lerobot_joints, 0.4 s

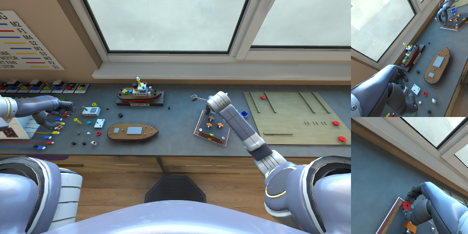R joints 47 37 -76 100 8 -84 54, 515 -186 55, 0 1 -100, 95 -31 0, 23, tips 15 28 124, 24 66 125, 6 66 125, -10 41 56, -22 42 51. L joints 102 64 -59 106 92 -94 -31, 344 421 232, 0 -1 -100, -88 48 0, 21, tips 17 -22 107, 17 -72 108, 6 -43 74, -10 -40 66, -21 -39 60. Torso joints 564. Base. Head 0 57. Camera 101 1 632, 54 0 -84, 0 -100 0
{"right_j1.pos": 46.9, "right_j2.pos": 37.3, "right_j3.pos": -76.2, "right_j4.pos": 100.2, "right_j5.pos": 7.9, "right_j6.pos": -84.5, "right_j7.pos": 53.9, "right_grip.pos": 24, "right_thumb_x.pos": 14.8, "right_thumb_y.pos": 28.2, "right_thumb_z.pos": 124.2, "right_index_x.pos": 23.6, "right_index_y.pos": 65.9, "right_index_z.pos": 125.1, "right_middle_x.pos": 6.0, "right_middle_y.pos": 65.5, "right_middle_z.pos": 124.8, "right_ring_x.pos": -10.2, "right_ring_y.pos": 41.5, "right_ring_z.pos": 56.2, "right_little_x.pos": -21.7, "right_little_y.pos": 41.6, "right_little_z.pos": 51.0, "left_j1.pos": 102.1, "left_j2.pos": 64.0, "left_j3.pos": -59.0, "left_j4.pos": 106.1, "left_j5.pos": 91.6, "left_j6.pos": -93.7, "left_j7.pos": -30.9, "left_grip.pos": 21, "left_thumb_x.pos": 17.0, "left_thumb_y.pos": -22.2, "left_thumb_z.pos": 106.6, "left_index_x.pos": 16.7, "left_index_y.pos": -72.0, "left_index_z.pos": 107.5, "left_middle_x.pos": 6.1, "left_middle_y.pos": -43.4, "left_middle_z.pos": 74.2, "left_ring_x.pos": -9.7, "left_ring_y.pos": -40.2, "left_ring_z.pos": 66.3, "left_little_x.pos": -21.4, "left_little_y.pos": -39.1, "left_little_z.pos": 59.7, "t1.pos": 564.1, "forward.pos": 0.0, "left.pos": 0.0, "turn_left.pos": 0.0, "pan.pos": 0.0, "tilt.pos": 57.3}

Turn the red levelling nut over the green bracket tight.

{"right_j1.pos": 27.1, "right_j2.pos": 39.5, "right_j3.pos": -65.2, "right_j4.pos": 90.1, "right_j5.pos": -2.0, "right_j6.pos": -106.4, "right_j7.pos": 86.1, "right_grip.pos": 9, "right_thumb_x.pos": 14.7, "right_thumb_y.pos": 28.7, "right_thumb_z.pos": 124.3, "right_index_x.pos": 23.6, "right_index_y.pos": 65.5, "right_index_z.pos": 125.0, "right_middle_x.pos": 6.0, "right_middle_y.pos": 65.3, "right_middle_z.pos": 124.9, "right_ring_x.pos": -10.4, "right_ring_y.pos": 42.6, "right_ring_z.pos": 55.6, "right_little_x.pos": -21.0, "right_little_y.pos": 41.0, "right_little_z.pos": 51.5, "left_j1.pos": 102.2, "left_j2.pos": 63.9, "left_j3.pos": -59.0, "left_j4.pos": 106.3, "left_j5.pos": 91.6, "left_j6.pos": -93.7, "left_j7.pos": -30.8, "left_grip.pos": 22, "left_thumb_x.pos": 17.3, "left_thumb_y.pos": -22.5, "left_thumb_z.pos": 106.7, "left_index_x.pos": 16.7, "left_index_y.pos": -72.1, "left_index_z.pos": 107.6, "left_middle_x.pos": 6.1, "left_middle_y.pos": -43.2, "left_middle_z.pos": 74.7, "left_ring_x.pos": -9.8, "left_ring_y.pos": -40.5, "left_ring_z.pos": 66.7, "left_little_x.pos": -21.1, "left_little_y.pos": -38.4, "left_little_z.pos": 58.9, "t1.pos": 564.4, "forward.pos": 0.0, "left.pos": 0.0, "turn_left.pos": 0.0, "pan.pos": 0.0, "tilt.pos": 57.3}
